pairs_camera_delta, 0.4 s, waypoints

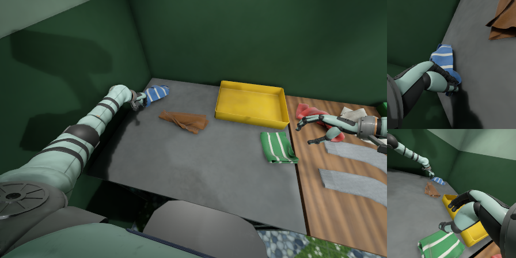R 371 19 466, -46 53 71, -50 -82 28, 39, tips 13 13 104, 18 65 105, 3 65 105. L -293 -143 837, -11 46 88, -52 73 -44, 0, tips 11 -35 106, 19 -44 106, 3 -41 107. Base. Head 14 49. Camera 1382, -3 -58 -81

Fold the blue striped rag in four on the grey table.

R: position x=-1 y=-1 z=+1 rotation rx=+0.0 ry=-0.1 rz=+0.0 grip=+1 thumb thumb_x=+0 thumb_y=+1 thumb_z=+0 index index_x=+0 index_y=+0 index_z=+0 middle middle_x=+0 middle_y=+0 middle_z=+0 | L: position x=+0 y=+0 z=-1 rotation rx=-0.4 ry=+0.0 rz=+0.0 thumb thumb_x=+6 thumb_y=-39 thumb_z=-21 index index_x=-4 index_y=+28 index_z=-16 middle middle_x=+2 middle_y=+15 middle_z=-9 | base forward=+0 left=+0 turn_left=+0.0 | head pan=-0.1 tilt=+0.0
